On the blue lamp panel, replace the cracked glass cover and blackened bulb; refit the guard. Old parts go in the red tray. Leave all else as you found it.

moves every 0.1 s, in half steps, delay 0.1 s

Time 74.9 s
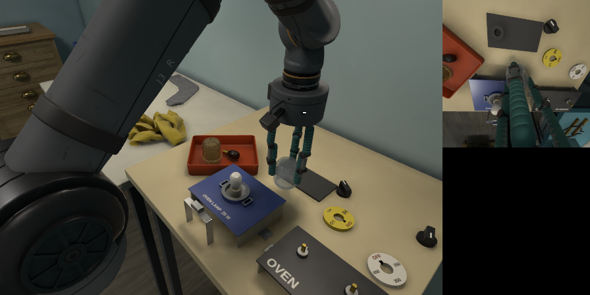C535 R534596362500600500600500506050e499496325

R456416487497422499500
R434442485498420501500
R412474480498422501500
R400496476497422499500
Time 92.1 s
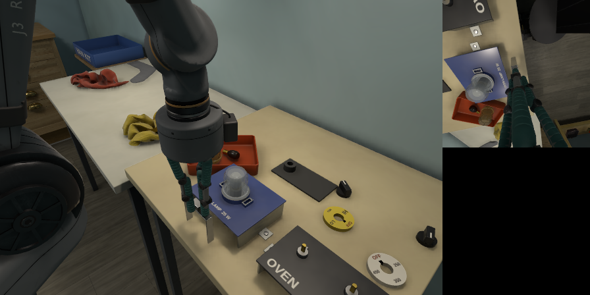C535 R488598337501600500466500406017e464476310

R511436510
R523448521
R541468535
R554488544
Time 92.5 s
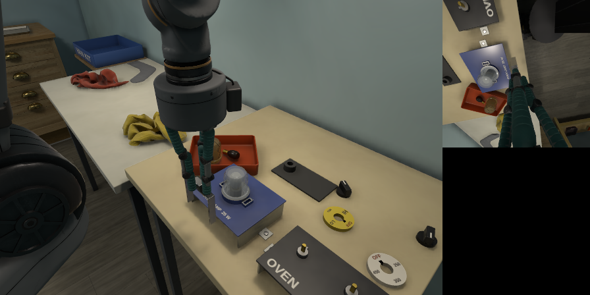C535 R490585339501600500465500406017e460474303

R559498548
R556502547
R547506541
R538510530
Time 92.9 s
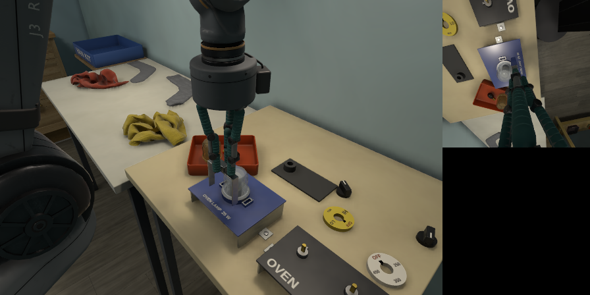C535 R502583349500600499465499406017e470477312

R523508518
R511506510
hold
hold
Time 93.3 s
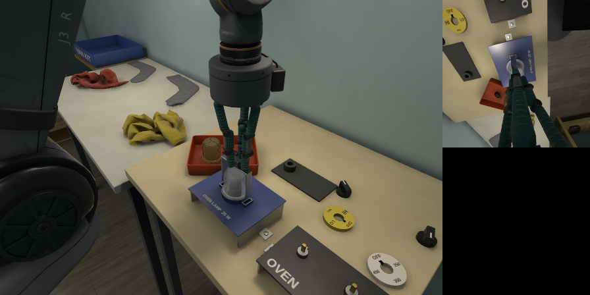C535 R507585353500600499465499406017e474480316

hold
R500500500500502500500
hold
hold
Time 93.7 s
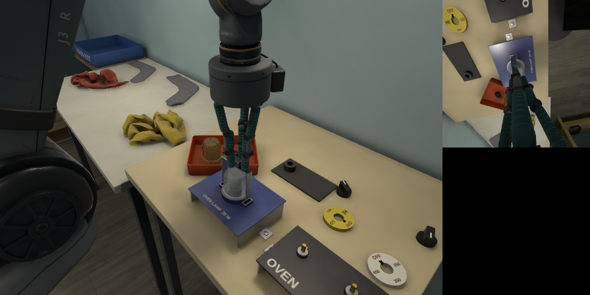C535 R507585354501600500465500406017e474480316

hold
R498502497503498501500
R498506494506498501500
R500508496
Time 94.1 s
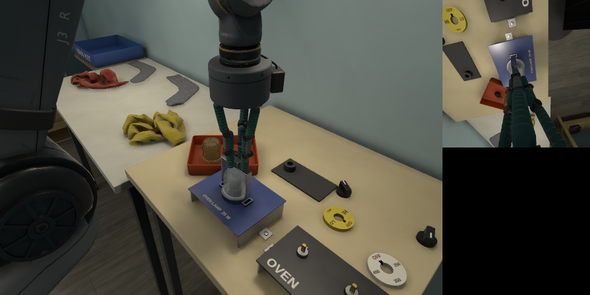C535 R507586353500600501465501406017e474480315

R499510498503500501500
R500512500
R500510500
R500510500
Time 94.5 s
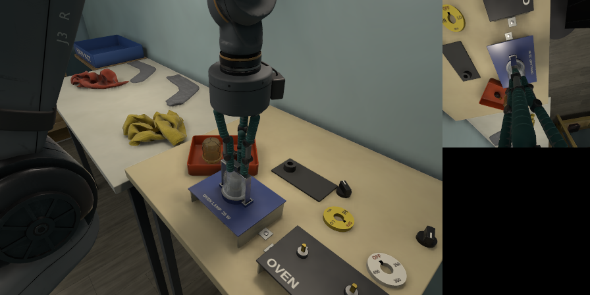C535 R507588353500600503466503406018e475480315

R500510500
R500510500
R500512500
R500516500
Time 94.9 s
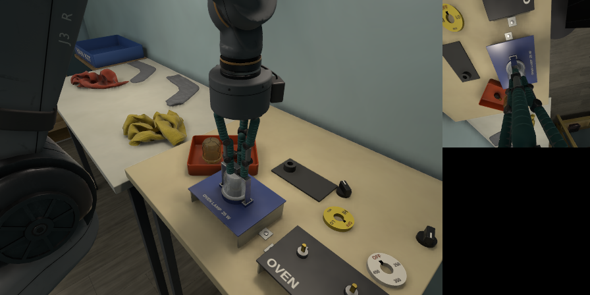C535 R507589353500600503465503406017e476480315

R500520500
R500524500
R500528500
R502502503500500500500
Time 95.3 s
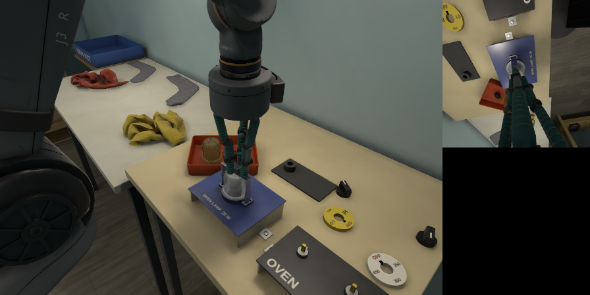C535 R507589353500600504466504406017e476480316

R501502502497500499500
hold
hold
hold
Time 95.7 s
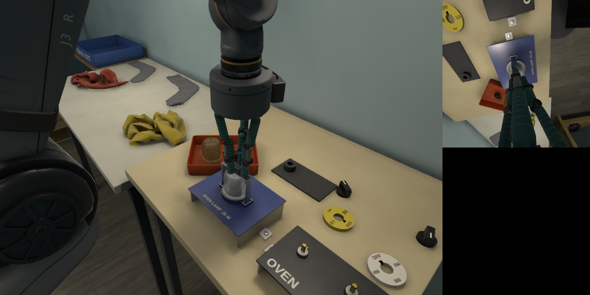C535 R507589353500600503465503406017e476480315

hold
R499500498
hold
R499498498
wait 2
R497498499499500498522
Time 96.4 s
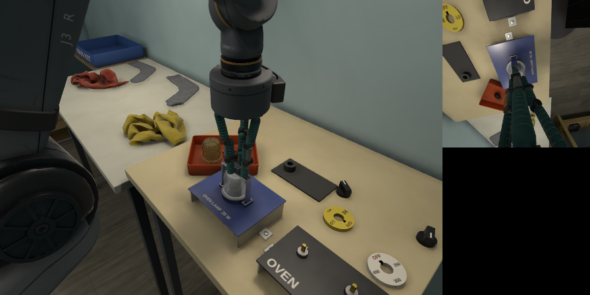C535 R507589353500600503465503406017e475480315

hold
hold
hold
hold
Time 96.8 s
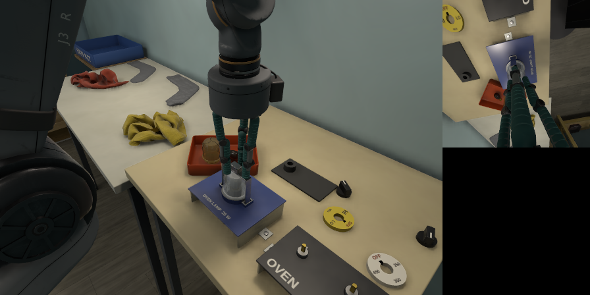C535 R507589353500600503465502406033e475480315

hold
R500494500
R500486500
R500468500500500500520
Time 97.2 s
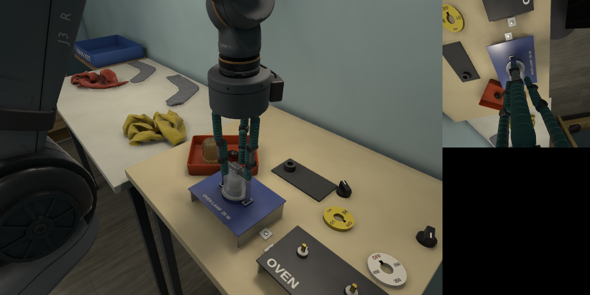C535 R507588353500600503465502406040e475480315

R500448500
R502430499
R500422500
R500432500
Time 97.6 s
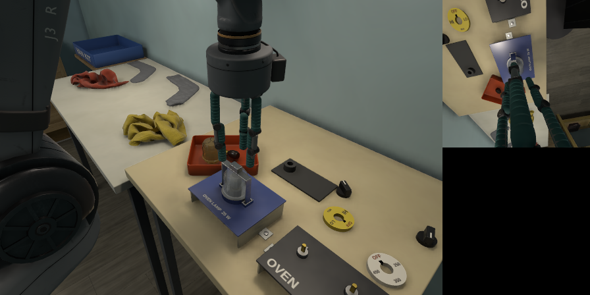C535 R507578353501600503465503406052e472477311

R500452500
R500472500
hold
hold
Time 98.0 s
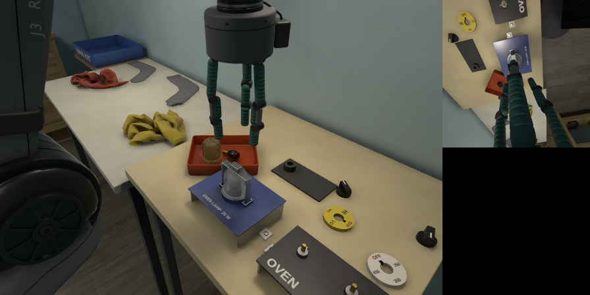C535 R507567353501600503465503406060e470476308

hold
hold
hold
hold
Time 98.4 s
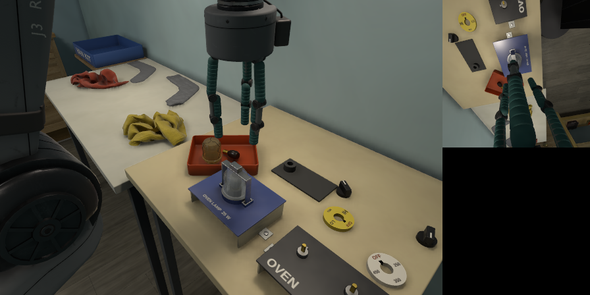C535 R507566353500600503465503406060e470476308

hold
hold
hold
hold
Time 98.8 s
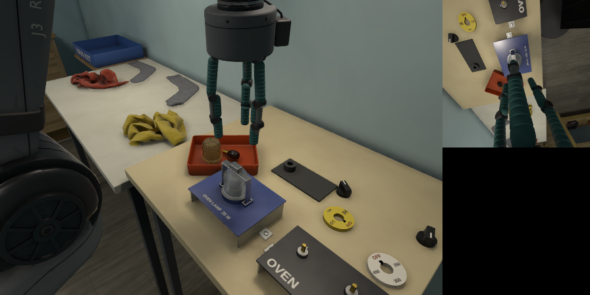C535 R507566353500600502465502406060e470476308

done
